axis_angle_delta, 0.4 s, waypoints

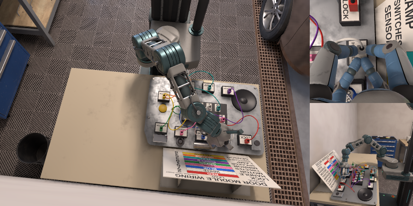R 582 313 74, 3 49 -87, 70 -64 -33, 12, tips 0 -21 157, 24 0 158, 0 10 152, -11 0 152. Base. Camera 830 6 1074, -38 -3 -93, -11 99 1

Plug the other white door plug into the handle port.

position: 0.1 -0.6 0.3; rotation: -1.00 0.05 -0.05 19.1; gripper: 0.0; thumb: 0.0 1.4 -0.7; index: -2.2 0.0 -1.1; middle: 0.0 -0.7 -0.4; ring: 0.7 0.0 -0.4
